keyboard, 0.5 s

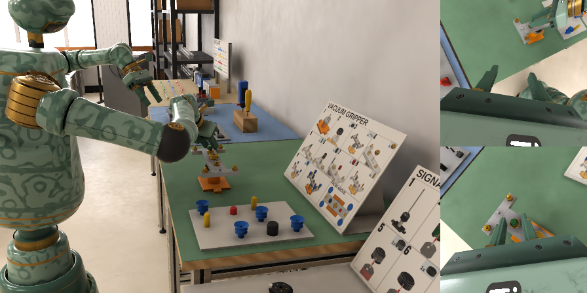R -32 432 1311, 37 75 55, 84 -2 -54, 30. L -247 317 1480, 57 77 -28, -44 -1 -90, 64. Base. Camera 555, 0 32 95, 100 0 0

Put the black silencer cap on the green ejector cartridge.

R> d8 r41 s35 k2 e1 j2 z20
